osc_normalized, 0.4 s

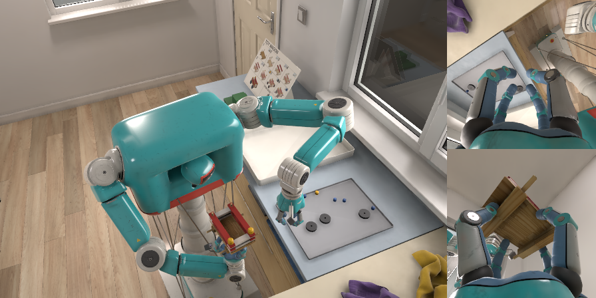R 385 0 303, -1 0 100, 100 0 1, 93, tips 0 -53 123, 39 0 123, 0 53 123, -41 0 124. L 410 194 271, 1 0 -100, 14 -99 0, 27, tips 0 20 123, 20 0 123, 0 -20 123, -20 0 123. Base. Camera 919 -254 1203, -66 31 -68, 48 88 -6

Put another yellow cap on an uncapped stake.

[0.000, 0.000, 0.000, 0.000, 0.000, 0.000, -0.24, 0.000, 0.000, 0.000, 0.000, 0.000, 0.000, 0.000, 0.000, 0.000, 0.000, 0.000, 0.000, 0.062, 0.502, -0.457, 0.007, 0.000, -0.546, 0.57, 0.000, 0.000, 0.000, 0.000, 0.000, 0.000, 0.000, 0.000, 0.000, 0.000, 0.000, 0.000, 0.000, 0.000, 0.000]
